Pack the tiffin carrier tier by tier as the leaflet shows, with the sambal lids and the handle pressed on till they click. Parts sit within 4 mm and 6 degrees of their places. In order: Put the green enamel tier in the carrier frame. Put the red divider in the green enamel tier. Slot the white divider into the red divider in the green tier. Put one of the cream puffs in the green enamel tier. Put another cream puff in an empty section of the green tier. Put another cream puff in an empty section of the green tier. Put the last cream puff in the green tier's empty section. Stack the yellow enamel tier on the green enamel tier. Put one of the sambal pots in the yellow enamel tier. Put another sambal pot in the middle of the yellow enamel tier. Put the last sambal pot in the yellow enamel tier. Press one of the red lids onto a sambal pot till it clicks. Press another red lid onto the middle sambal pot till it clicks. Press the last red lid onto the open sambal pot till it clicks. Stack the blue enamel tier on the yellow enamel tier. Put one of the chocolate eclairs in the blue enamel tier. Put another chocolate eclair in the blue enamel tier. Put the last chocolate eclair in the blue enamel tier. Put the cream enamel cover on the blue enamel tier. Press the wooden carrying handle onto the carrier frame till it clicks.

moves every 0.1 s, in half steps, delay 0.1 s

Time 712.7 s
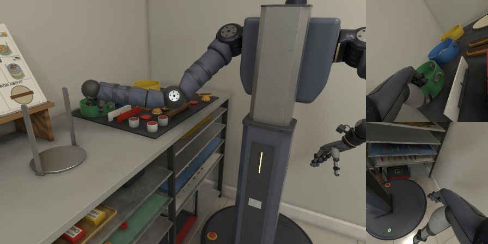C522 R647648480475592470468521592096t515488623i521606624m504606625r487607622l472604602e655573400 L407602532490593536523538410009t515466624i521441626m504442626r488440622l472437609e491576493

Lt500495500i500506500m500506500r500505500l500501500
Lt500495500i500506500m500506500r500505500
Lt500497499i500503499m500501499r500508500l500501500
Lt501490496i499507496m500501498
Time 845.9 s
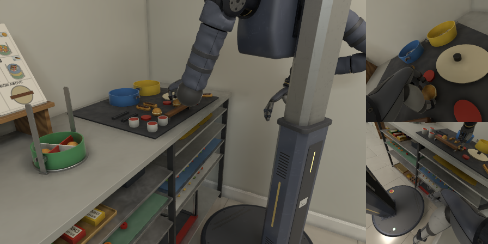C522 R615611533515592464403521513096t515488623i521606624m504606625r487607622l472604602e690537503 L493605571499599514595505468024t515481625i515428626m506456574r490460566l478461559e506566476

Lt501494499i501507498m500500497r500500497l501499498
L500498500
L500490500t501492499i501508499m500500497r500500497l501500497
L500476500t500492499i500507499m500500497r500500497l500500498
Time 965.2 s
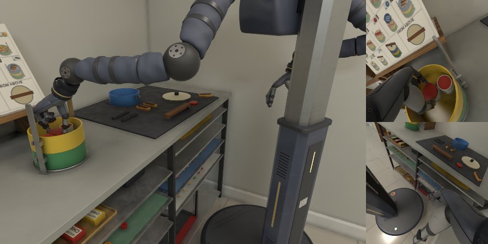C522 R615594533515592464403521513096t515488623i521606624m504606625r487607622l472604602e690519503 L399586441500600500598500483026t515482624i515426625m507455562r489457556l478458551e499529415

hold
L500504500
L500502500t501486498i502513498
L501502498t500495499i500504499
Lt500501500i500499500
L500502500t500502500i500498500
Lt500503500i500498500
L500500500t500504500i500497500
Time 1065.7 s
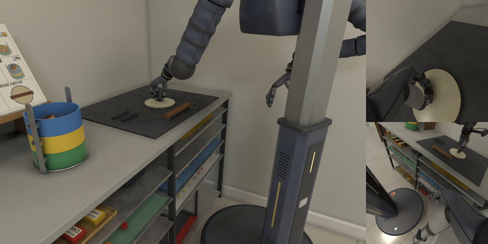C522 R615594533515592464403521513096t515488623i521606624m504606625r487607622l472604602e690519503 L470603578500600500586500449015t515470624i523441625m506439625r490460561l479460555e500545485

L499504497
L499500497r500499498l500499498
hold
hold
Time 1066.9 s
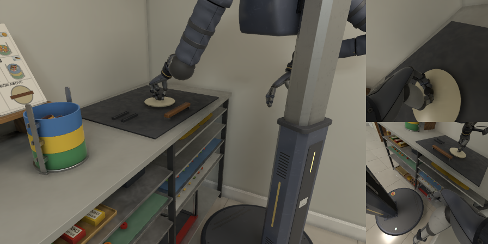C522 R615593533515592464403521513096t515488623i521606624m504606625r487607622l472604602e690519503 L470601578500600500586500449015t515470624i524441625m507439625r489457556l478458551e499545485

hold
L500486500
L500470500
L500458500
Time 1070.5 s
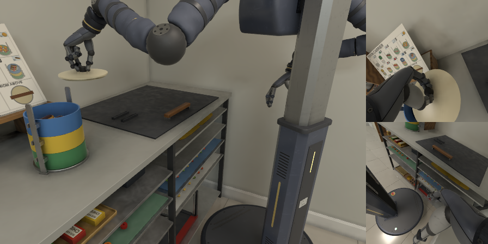C522 R615593533515592464403521513096t515488623i521606624m504606625r487607622l472604602e690519503 L412541469499600501599501488015t515470624i524441625m507439625r489457556l478458551e491517409

L452462409499490502500e503484485
L453466410499490502500e500484486
L455484411499490502500e501490491
L458510418499490502500e505498496
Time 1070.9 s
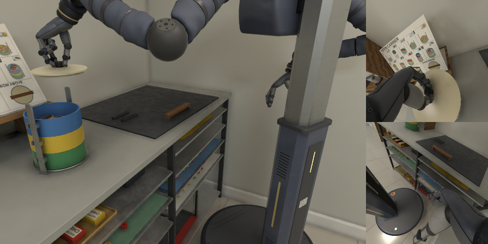C522 R615593533515592464403521513096t515488623i521606624m504606625r487607622l472604602e690519503 L402535449499600501600501495015t515470624i524441625m507439625r489457556l478458551e491514407

L471554445500492500500e514512500
L486586474e521524504
L497592493e522528507
L502578501e519524508
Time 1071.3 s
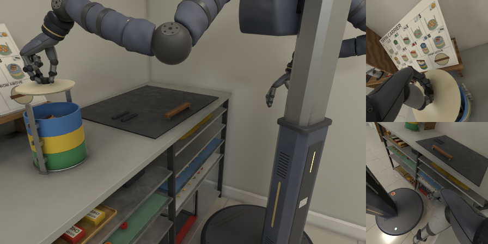C522 R614593533515592464403521513096t515488623i521606624m504606625r487607622l472604602e690519503 L398550441499600501600501499015t515470624i524441625m507439625r489457556l478458551e494518408

L502556504e513518506
L502536501
L502516501
hold
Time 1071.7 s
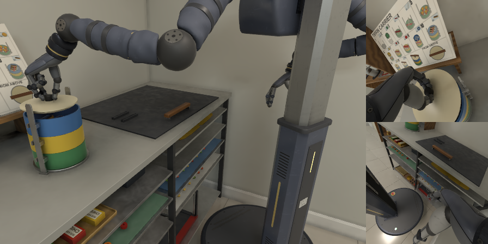C522 R615593533515592464403521513096t515488623i521606624m504606625r487607622l472604602e690519503 L398559442499600501600501499015t515470624i524441625m507439625r489457556l478458551e496521409

hold
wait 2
L502504501
L502510501
L502514501
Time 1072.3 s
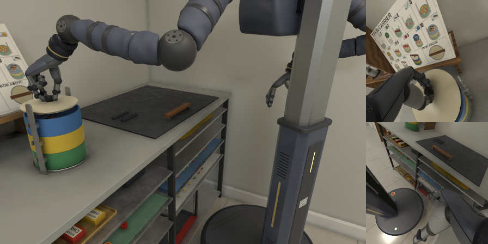C522 R615593533515592464403521513096t515488623i521606624m504606625r487607622l472604602e690519503 L398560442499600501600501499015t515470624i524441625m507439625r489457556l478458551e497521409

L499514502
L500512500
L502510501
L504506500
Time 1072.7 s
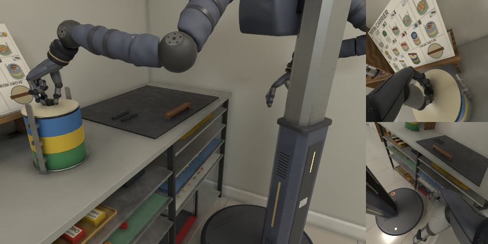C522 R615593533515592464403521513096t515488623i521606624m504606625r487607622l472604602e690519503 L398563442499600501600501499015t515470624i524441625m507439625r489457556l478458551e497522409

hold
L503502499
L503500499
L504500500
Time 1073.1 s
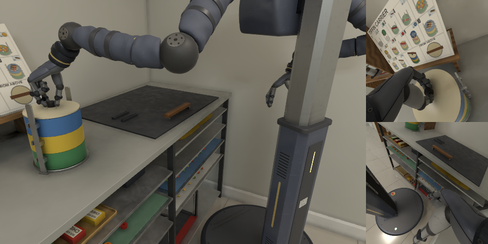C522 R615594533515592464403521513096t515488623i521606624m504606625r487607622l472604602e690519503 L399563442499600501600501499015t515470624i524441625m507439625r489457556l478458551e497522409

hold
L500500500
hold
L497500501
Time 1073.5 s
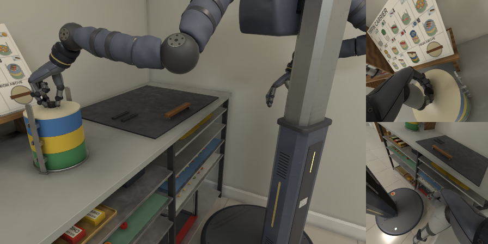C522 R615593533515592464403521513096t515488623i521606624m504606625r487607622l472604602e690519503 L399564442499600501600501499015t515470624i524441625m507439625r489457556l478458551e498523409

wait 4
Lt501489497i499505498m499506498
Lt500501500i500501500m500501500
Lt500502500i500498500m500499500
Lt500502500i500497500m500497500
Lt500503500i500496500m500496500
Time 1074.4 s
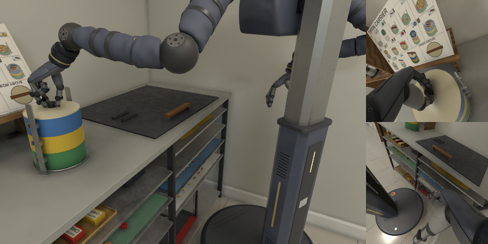C522 R615594533515592464403521513096t515488623i521606624m504606625r487607622l472604602e690519503 L399564442499600501600501499018t515473624i524440626m506438626r489457556l478458551e497523409

Lt500505500i500492500m500493500r500501502l500500501
Li500493500r501503503l500502504
Lt500501500r500502506l500501503
Lm500499500r500501504l501502505
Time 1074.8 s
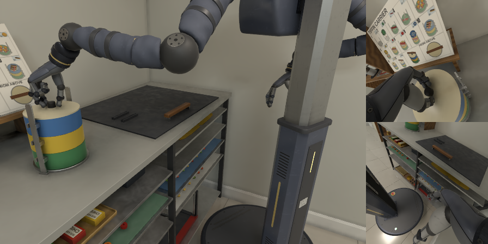C522 R615594533515592464403521513096t515488623i521606624m504606625r487607622l472604602e690519503 L399564442499600501600501499031t515477624i524432625m506431626r490460559l478460554e498523409

Lr500500503l501501504
L502490501t500504500i500495500m500495500r500500502l501501504
L502474501r500500502
L506452506i500496500r500500502
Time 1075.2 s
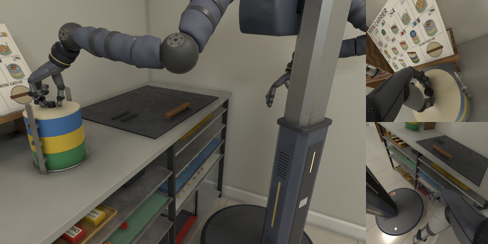C522 R615593533515592464403521513096t515488623i521606624m504606625r487607622l472604602e690519503 L399562442499600501600501499035t515478624i524428626m506428626r490460563l479461559e497522409

L511430512r500500502
L529424528500504500500r500500502
L548434550500508500500
L566460567498512499500e511496490
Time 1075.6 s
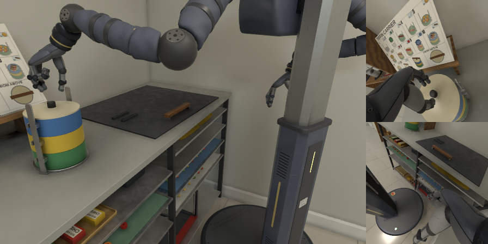C522 R615593533515592464403521513096t515488623i521606624m504606625r487607622l472604602e690519503 L403548446498600501600502497040t514481624i524426626m506425626r490460566l479461559e497520407

L574488577498512499500e516504494
L576514578501512498500e522514500
L574530577501512498500e524518504
L574538577501512498500
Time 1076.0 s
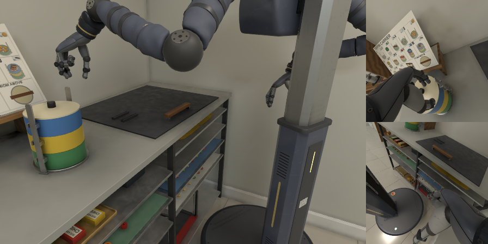C522 R615594533515592464403521513096t515488623i521606624m504606625r487607622l472604602e690519503 L417546460498600501599502489040t514481624i524426626m506425626r490460566l479461559e500521406

L574540577501512498500
L573540576500512500500
L573540576500512500500
L573542576501512498500e508522517
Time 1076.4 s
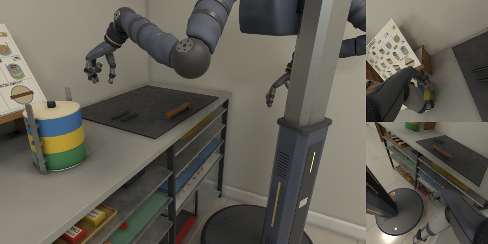C522 R615594533515592464403521513096t515488623i521606624m504606625r487607622l472604602e690519503 L434556479498600500598502480040t514481624i524426626m506425626r490460566l479461559e506527410

L573542576499512497500
L573542576500512500500
L573542576500512500500
L574542574501512498500
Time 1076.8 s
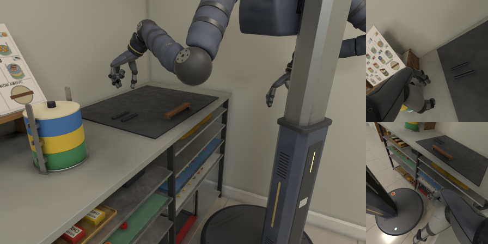C522 R615593533515592464403521513096t515488623i521606624m504606625r487607622l472604602e690519503 L450565495499600500596501471040t514481624i524426626m506425626r490460566l479461559e507534416

L574542574501512498500
L574542574500512500500
L571542574500512500500e518534550
L571542574501512498500e520532551
